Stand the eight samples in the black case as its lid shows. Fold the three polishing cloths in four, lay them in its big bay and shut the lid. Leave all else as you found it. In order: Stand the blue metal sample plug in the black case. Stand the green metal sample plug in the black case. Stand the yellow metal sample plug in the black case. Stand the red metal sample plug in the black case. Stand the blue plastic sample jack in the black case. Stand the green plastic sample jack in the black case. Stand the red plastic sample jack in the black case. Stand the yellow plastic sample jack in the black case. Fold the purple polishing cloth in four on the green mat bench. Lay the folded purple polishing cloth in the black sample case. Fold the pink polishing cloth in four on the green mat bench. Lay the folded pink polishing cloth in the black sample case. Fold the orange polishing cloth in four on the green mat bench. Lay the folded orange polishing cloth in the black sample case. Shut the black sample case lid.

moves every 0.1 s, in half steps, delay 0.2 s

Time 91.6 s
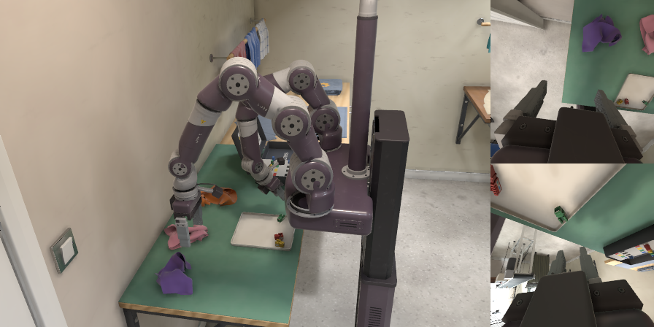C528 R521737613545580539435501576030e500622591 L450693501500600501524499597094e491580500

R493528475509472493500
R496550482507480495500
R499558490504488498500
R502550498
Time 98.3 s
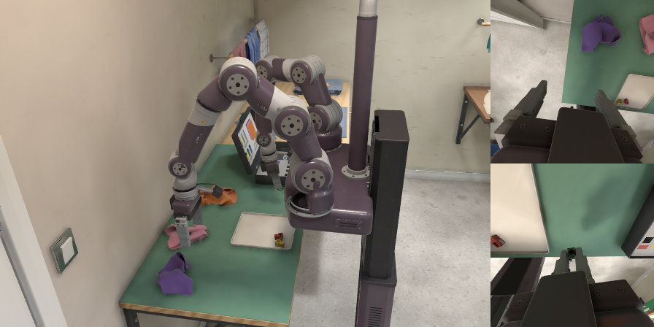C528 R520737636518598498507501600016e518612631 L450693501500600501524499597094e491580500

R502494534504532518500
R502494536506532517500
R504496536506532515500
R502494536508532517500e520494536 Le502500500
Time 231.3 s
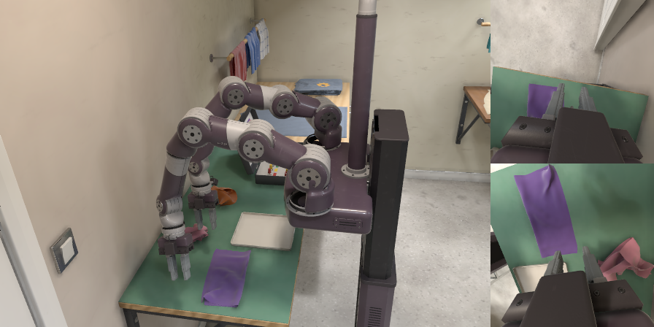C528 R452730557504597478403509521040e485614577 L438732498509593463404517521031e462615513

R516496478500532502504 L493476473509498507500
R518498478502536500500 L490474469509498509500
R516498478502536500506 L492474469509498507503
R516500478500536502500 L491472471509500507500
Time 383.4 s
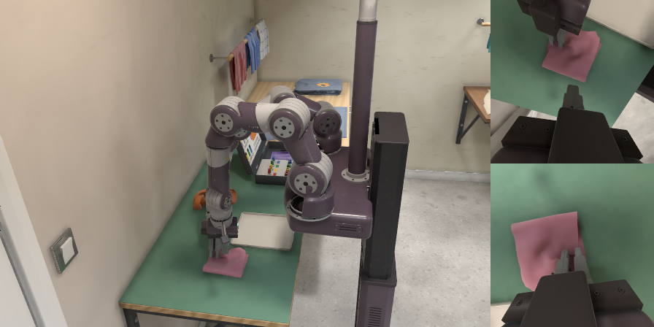C528 R457760555492590457402501521013e486644583 L470735532500599515600500496000e484611518

R504500514
R503500510
hold
hold
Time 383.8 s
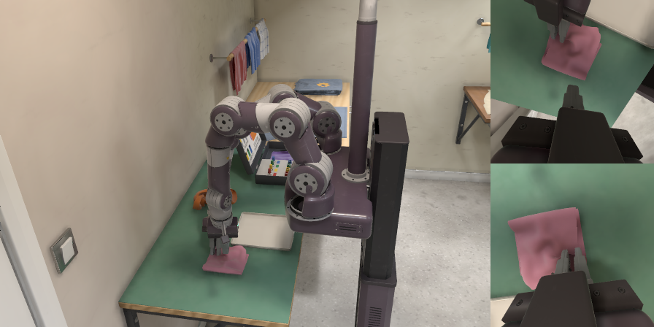C528 R457760558491590457402501522013e486644585 L470735532500599515600501496000e484611518

hold
R502500496
R501500488
R500500482500498500500
R497500476500496500500
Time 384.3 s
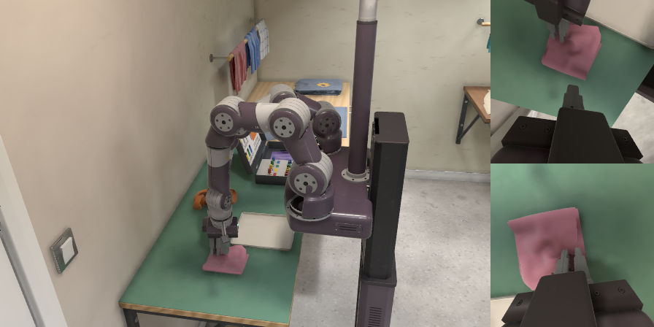C528 R457760557491590457403501522013e486644585 L470735532500599515600501496000e484611518

R497500472
R495500474500496500500
R497500478
R498500484
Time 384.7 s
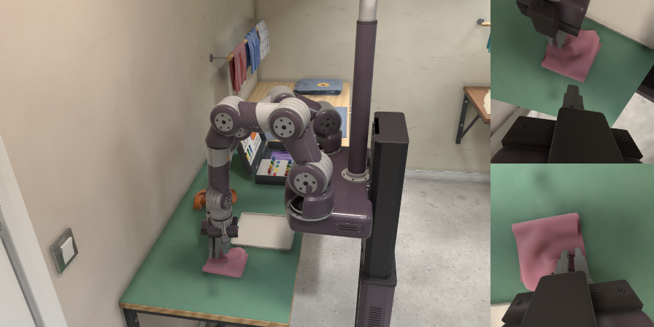C528 R456760552492590458402501520013e486644581 L470735532500599515600501496000e484611518

hold
R502500496
hold
hold
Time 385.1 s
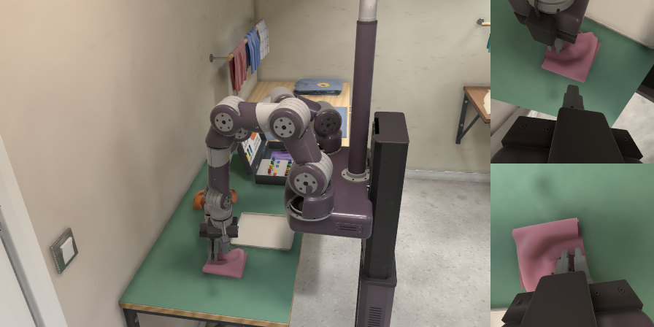C528 R455760550493590457402501519013e486645580 L470735532500599515600501496000e484611518

R502488504498500500500
R503478510496500500495e497482512
R505474526490500503500e498482530
R507478539486500504500e499490546
R509486541486500504500e501498546
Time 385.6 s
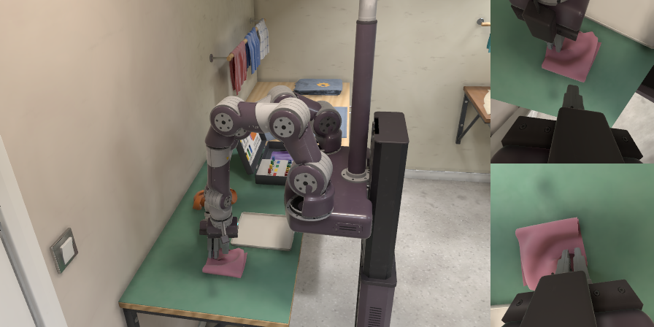C528 R456757553492589455402501519005e486642583 L470735532500599515600501496000e484611518

R508492531490500501500
R504496518
hold
hold
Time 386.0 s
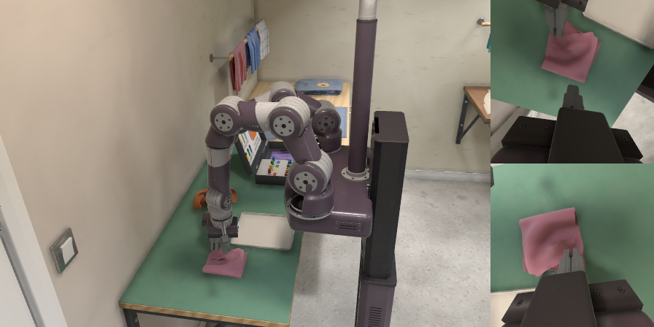C528 R456755560491585448402501519005e486641590 L470735532500599515600500496000e484611518

hold
R504494502506506499503 L497492476498498500500
R504490504512514499506 L492484451496496500500
R506486503518522496500 L485476425496494500500
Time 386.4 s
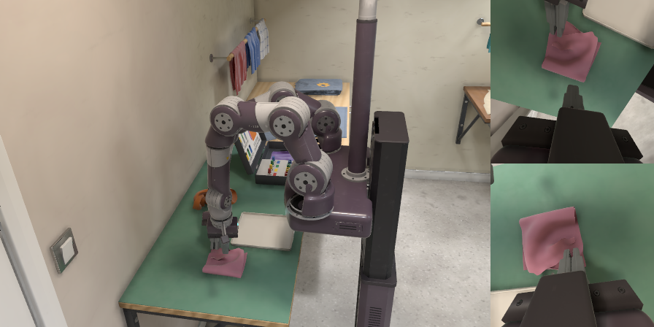C528 R457755560490586450402501521006e486641590 L469735531500599514600501497000e483610517

R506484503519528494503 L481474410496492500500
R506486503519530492500 L478476400496492500500
R504488502519532492500 L474480400496492500500
R502492500517534492500 L470482401496494500500
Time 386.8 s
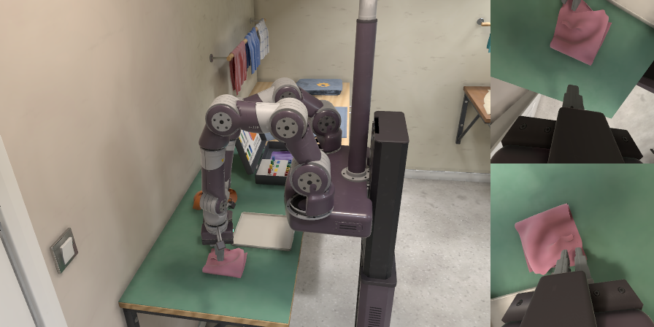C528 R458752561485593465409501541014e488634584 L465729510499599512600501502000e480605504

R502494498513534494504 L471486405494494501500
R502496496511534495500 L477492422
R501496494511536493500 L485494443496496500500
R501498494509536493500 L494496468
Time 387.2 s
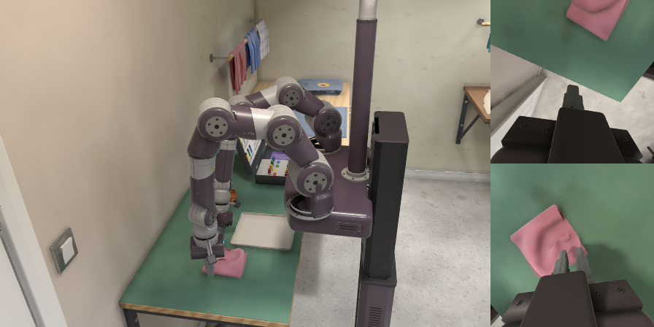C528 R457751560483596479422500563018e489631578 L458727492498599510600501506000e475602490

R500498496509534493500
R500498496507534491500
R501500494507534491503
R502500496504522496500
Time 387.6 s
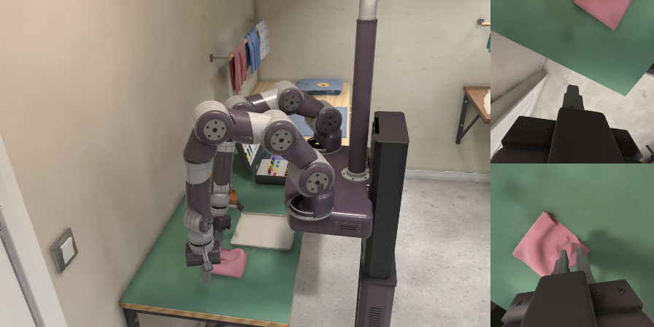C528 R457751558485598487438501579018e486629572 L458727490498600509600501507000e475602487

hold
hold
R502498502500500502500e508504501
Re508502501
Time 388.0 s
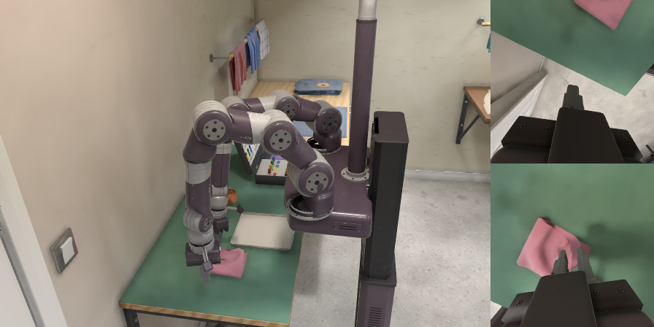C528 R457751558486599490447501585021e484628569 L458727490498600509600501507000e475602487

R502498500
Re515504504
hold
hold
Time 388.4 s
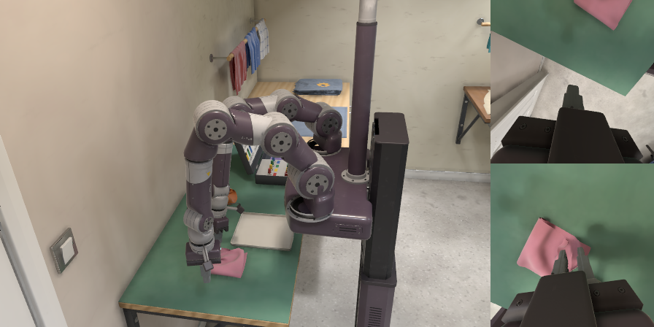C528 R457751557485598491446500584021e486629569 L458727490498600509600501507000e475602487

hold
hold
R502498500
R502498498500510498500
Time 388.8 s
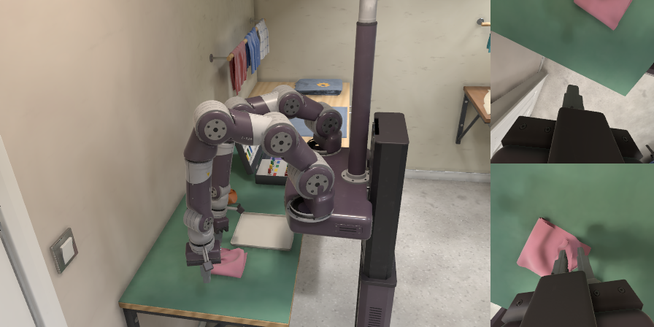C528 R457751558485599491447500585021e487629570 L458727490498600509600501507000e475602487

R504498496503524494503
R503500494505532491500
R503502494505536491500e548528500
R499500492505534489500
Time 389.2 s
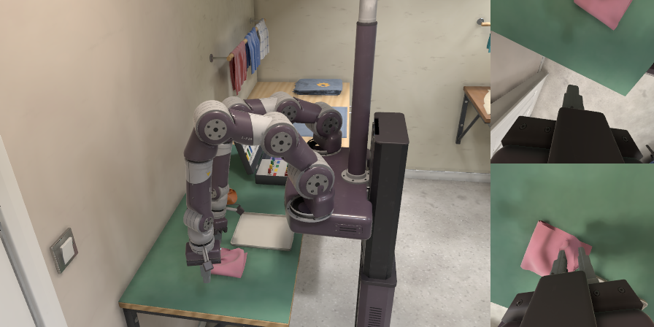C528 R457751557488599493459501591024e484628567 L458727490498600509600501507000e475602487

R501500494509532487500
R498498498509534489500 L502494502500500500500
R500504496505532493500
R501506494501526494500
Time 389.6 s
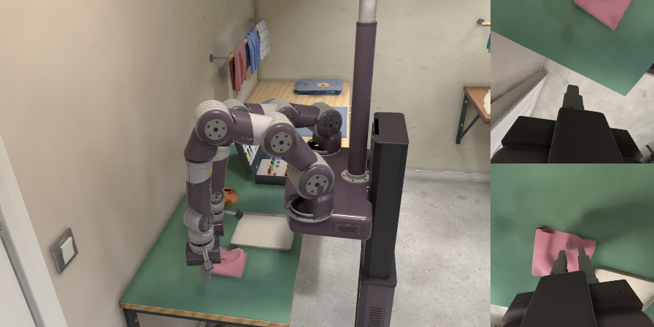C528 R457752555494600499484500599024e484630565 L458727490498600509600501507000e475602488

R502506496500524496500
R502508496500524496500
R502510496500524496500
R502512496500522496500
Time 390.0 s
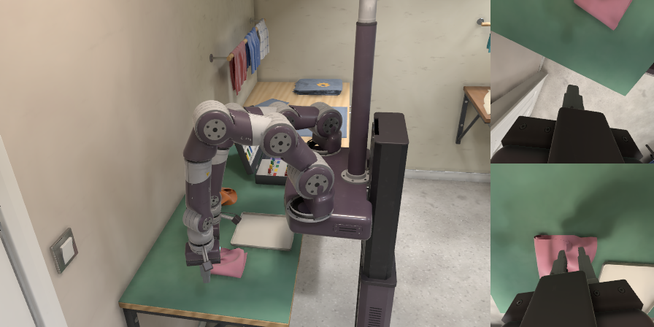C528 R457754554498600501500499600024e484633563 L458727490498600509600501507000e475602488

R502512496500522496500
R502510496500520498500
R502508498500514498500
R502504500500508500500
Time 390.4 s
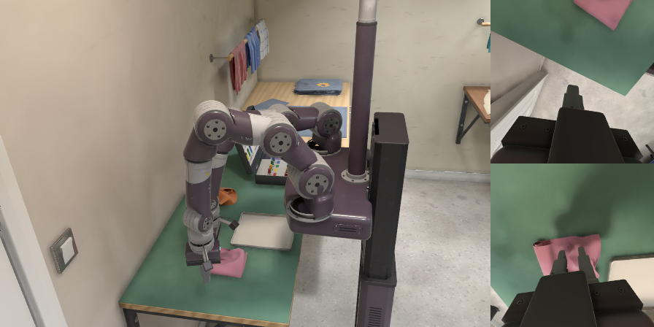C528 R457756552501600501516499599024e484636563 L458727490499600509600501507000e475602487

hold
hold
hold
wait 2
L502498504
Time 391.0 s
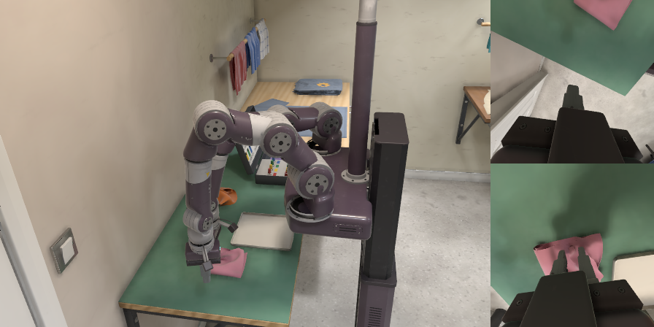C528 R457757552501600501519499598024e484637563 L458727490499600509600501507000e475602487

hold
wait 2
R504504502
R504510502
R504516502
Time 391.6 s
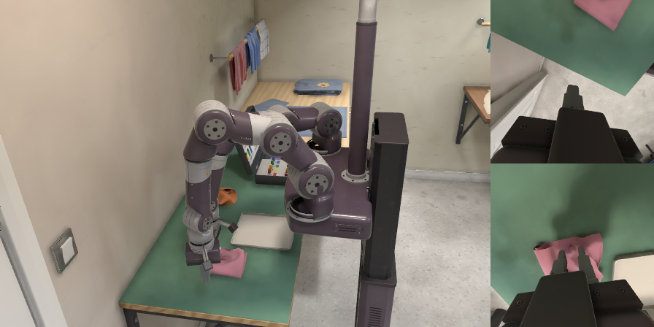C528 R457757552501600501519499598024e484637563 L458727490499600509600501507000e475602488

R502518502
R504518502
R502512502
hold
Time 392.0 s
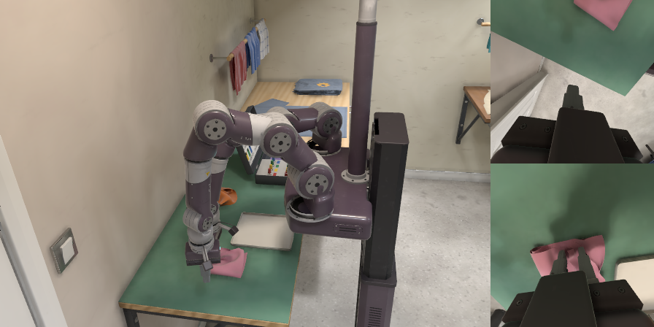C528 R457761552501600501519499598024e483641563 L458727490499600509600501507000e475602488

R502500502
hold
hold
R502500504500500500506
R503500506500500500510
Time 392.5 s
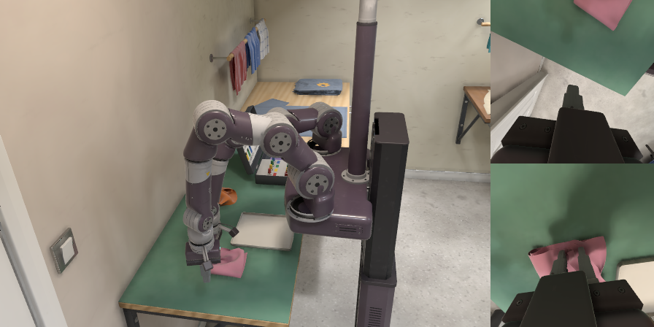C528 R457762552501600501519499598024e483641563 L458727490498600509600501507000e475602488

R505500505
R505500505500500500505
R505500507
R503500508500500500505
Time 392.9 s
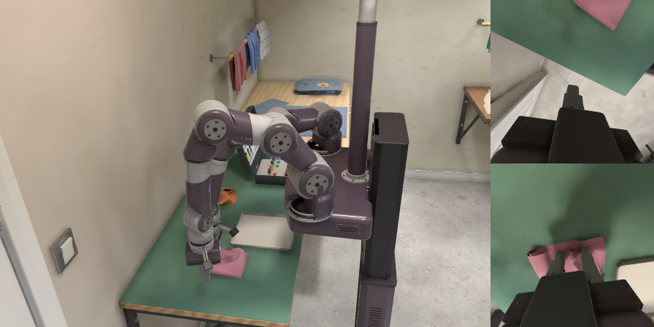C528 R457762553501600501519499598039e483641563 L458727490499600509600501507000e475602488

R503500508
R505500507500500500505
R505500507
R505500507500500498504
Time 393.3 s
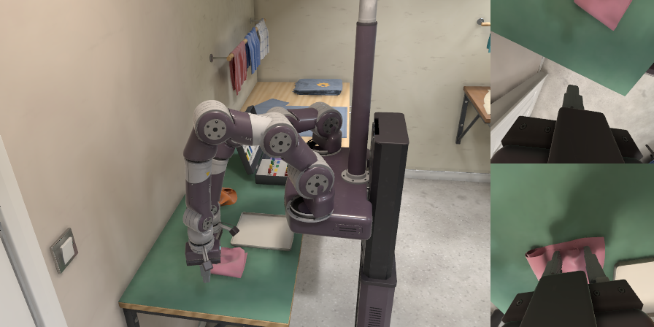C528 R457762554500600500519499598049e483641564 L458727490498600509600501507000e475602488

R505500507
R505500507500500500505
R505500507
R505500507
